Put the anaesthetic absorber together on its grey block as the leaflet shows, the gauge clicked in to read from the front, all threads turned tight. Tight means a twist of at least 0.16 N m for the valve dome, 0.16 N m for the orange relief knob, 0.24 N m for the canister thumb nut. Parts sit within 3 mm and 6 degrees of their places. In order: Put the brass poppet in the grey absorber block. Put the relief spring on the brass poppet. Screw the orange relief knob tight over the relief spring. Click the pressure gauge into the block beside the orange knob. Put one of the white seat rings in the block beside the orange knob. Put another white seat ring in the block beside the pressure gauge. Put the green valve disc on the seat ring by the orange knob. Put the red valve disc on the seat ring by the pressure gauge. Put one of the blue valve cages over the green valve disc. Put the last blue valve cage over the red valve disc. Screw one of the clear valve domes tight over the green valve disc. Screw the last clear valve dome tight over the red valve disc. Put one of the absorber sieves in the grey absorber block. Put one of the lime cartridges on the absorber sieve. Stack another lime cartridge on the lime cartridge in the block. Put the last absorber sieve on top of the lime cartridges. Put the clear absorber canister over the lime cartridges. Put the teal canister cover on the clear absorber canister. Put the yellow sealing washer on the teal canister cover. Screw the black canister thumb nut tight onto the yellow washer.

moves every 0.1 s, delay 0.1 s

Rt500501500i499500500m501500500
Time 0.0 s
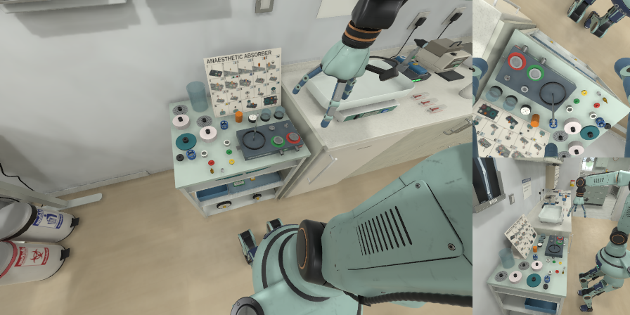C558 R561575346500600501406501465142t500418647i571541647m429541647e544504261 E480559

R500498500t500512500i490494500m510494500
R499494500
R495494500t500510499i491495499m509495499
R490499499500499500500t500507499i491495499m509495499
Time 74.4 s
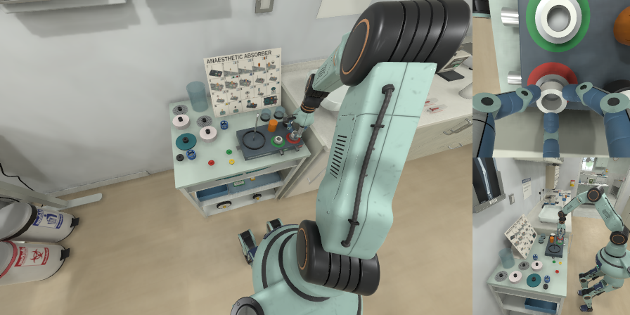C558 R573649379501600500519500598027t500478647i519511646m482511646e556529317 E480559

R501510501
R501510500
R500506500
hold
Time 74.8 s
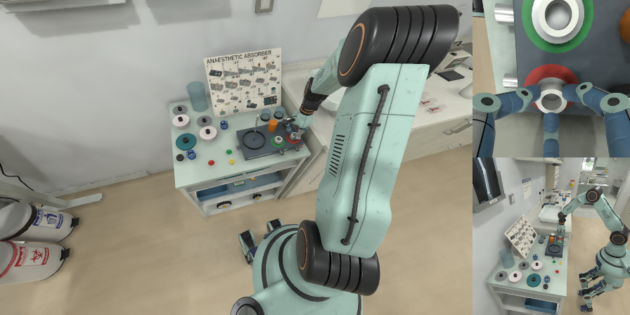C558 R574653380501600500519500598027t500478647i519511646m482511646e557531319 E480559

hold
Rt500507497i492495497m509495496
Rt500499500i499500500m501500500
Rt500498500i502501500m498501500
R500501500t500496500i504502500m497502500
Rt500492500i507504500m492505500
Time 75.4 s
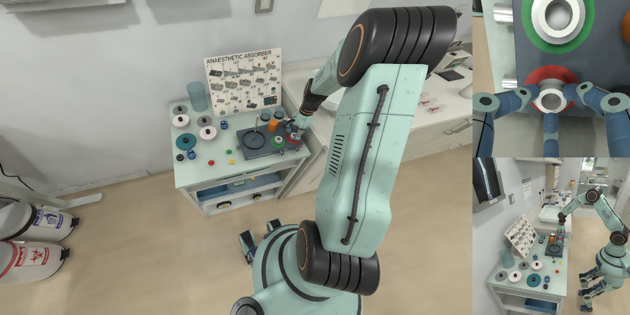C558 R574653380501600500519500598031t500476647i521512646m480511647e557531319 E480559

Ri508505500m491505500
Rt500496500i507505500m492505500
Ri502501500m498501500
R499494499t500511499i491495500m510494500
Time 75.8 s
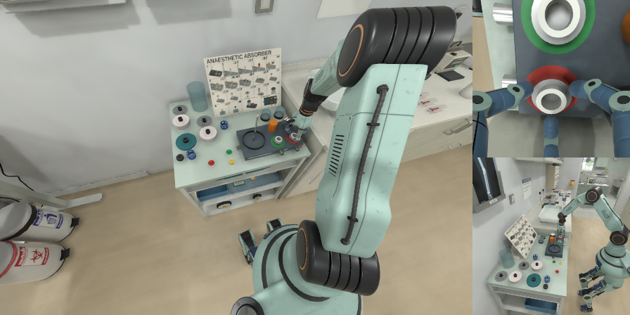C558 R574653380501600500519500598049t500469647i528517646m472516646e557531319 E480559

R497482498m510494500
R487477492500501500500t500505500i491495500m506496500
R470481481499503500500t500503500i496498500m504498500
R457486473500504500500t500501500m502499499
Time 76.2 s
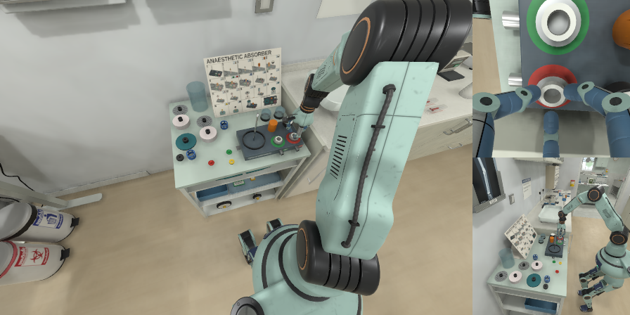C558 R569646377501600500520500598029t500478646i519511646m480511647e553525312 E480559

R453489470500504500500t500506498i494497497m508496497
R452491470499505501500t500502500i497498499m504498499
R451493473499505501500t500506498i492495497m508495497
R449496476500505501500t500500501i500499500m500500501
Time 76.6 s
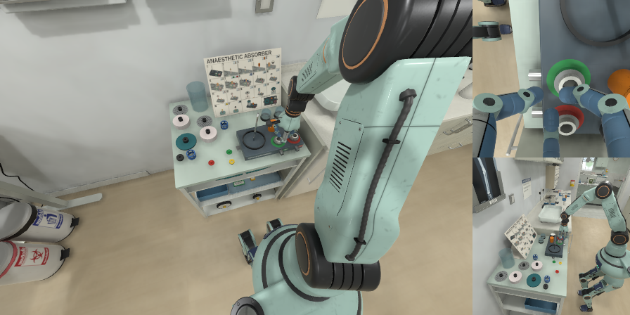C558 R548642364501600500527500596018t500482646i515509645m486508645e544517301 E480559

R447498480500505501500t500497501i503502502m496502502
R445500485499505500500
R444503492499505500500
R444508500500505501500
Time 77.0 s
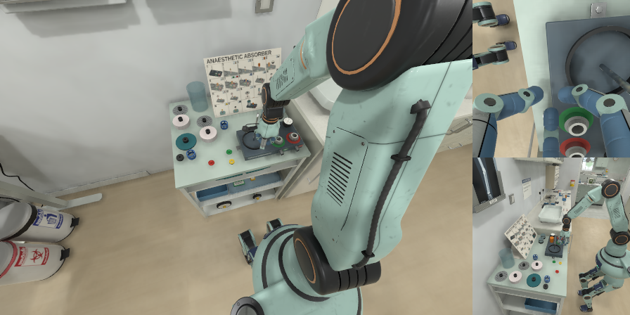C558 R525641356501600500534499594022t500480646i516510646m484509646e536516298 E480559

R445512509500505501500
R447515515500504501500
R450516518500504501500
R459518515500503501500
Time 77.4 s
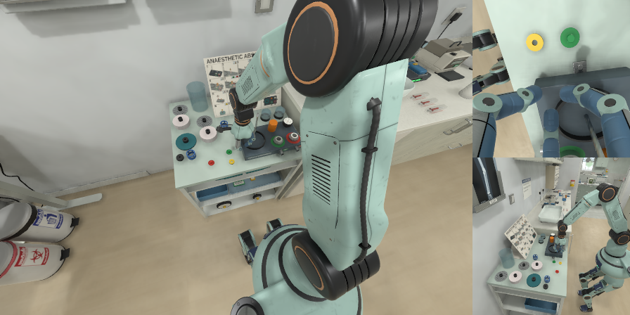C558 R501646360501600500540499592023t500480646i517510647m483510647e525524306 E480559

R475521510500502501500
R489517505
R497508502
hold
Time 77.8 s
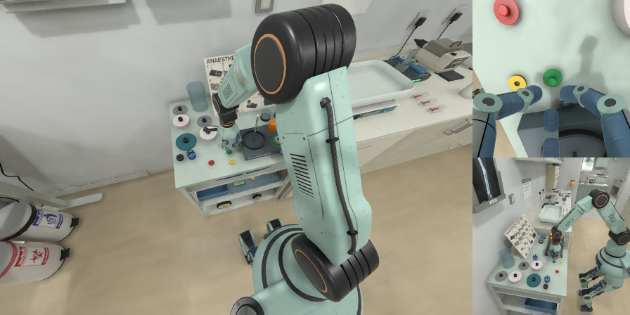C558 R491654364501600500543500590023t500480646i517510647m483510647e521529311 E480559

hold
R500506501
R499513501
R499517500
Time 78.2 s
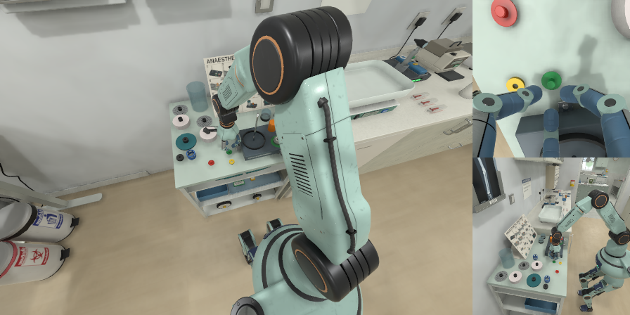C558 R491655364500600500543500590023t500480646i517510647m483510647e520531312 E480559

R500517499
R500515500
R500513500
R500507500
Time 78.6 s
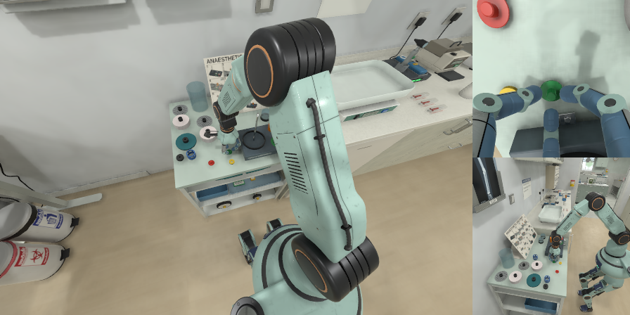C558 R491663364500600500543500590023t500480646i517510647m483510647e518534315 E480559

hold
hold
R500500500t500504500i496497500m504498500
hold
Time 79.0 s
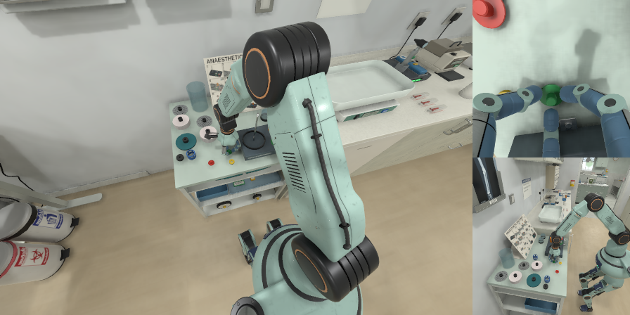C558 R491664364500600500543500590022t500481646i516510647m484509647e518535315 E480559

Rt500505500i496497500m504497500
Rt500504500i495498500m505497500
Rt500504500i495498500
Rt500504500i495497500m505497500
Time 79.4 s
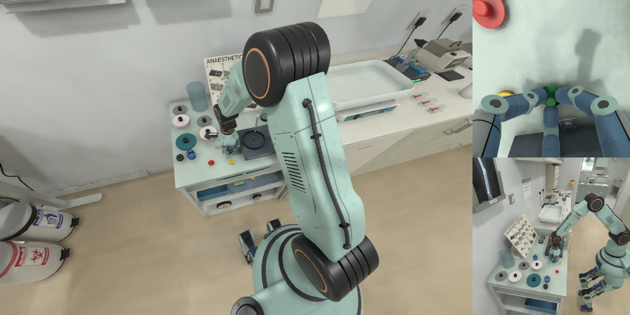C558 R491664364500600500543500590010t500486647i511507647m489506647e518535315 E480559

Rt500501500i499499499m501499499
Rt500503498i495497497m506497497
Rt500506496i491495494m510495494
Rt500509495i488493493m512494493
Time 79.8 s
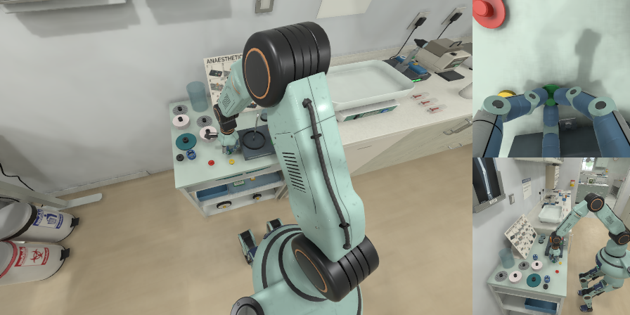C558 R491664364500600500543500590008t500487646i510506647m490506647e518535315 E480559

Rt500508496
Ri489494494
hold
hold
R501489500
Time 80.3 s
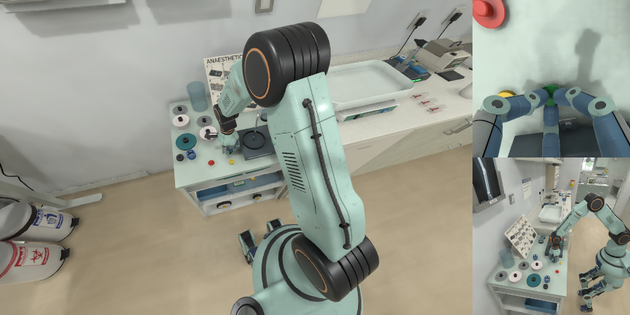C558 R491664364500600500543500590007t500488646i510505646m490505646e518535315 E480559

R504477499
R515469494500499500500
R528467489
R539470486500498500500
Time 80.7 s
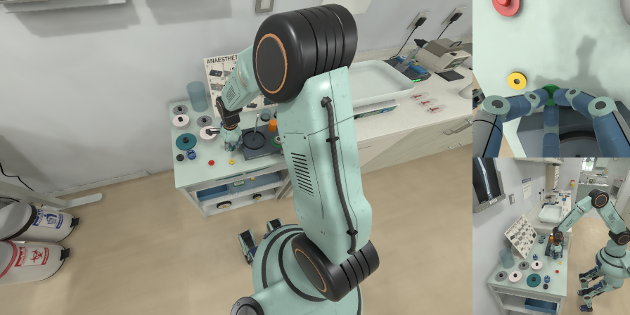C558 R498651361500600500542500591007t500488646i510505646m490505646e524525308 E480559

R546477485500497500500
R549480487500497500500
R551482491499497499500
R553485498499497499500
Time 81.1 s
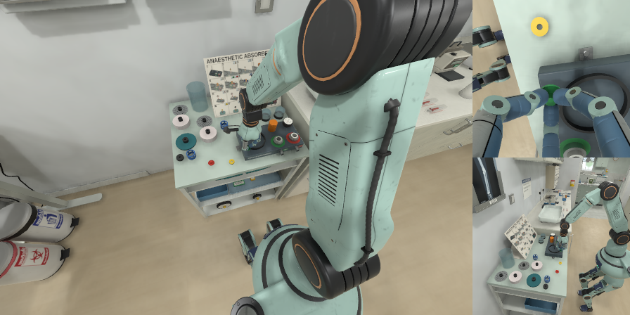C558 R519642356500600501538500593007t500488646i510505646m490505646e535516298 E480559

R552489508500497499500
R549496519500497499500
R545502529499497499500
R542506535499497499500
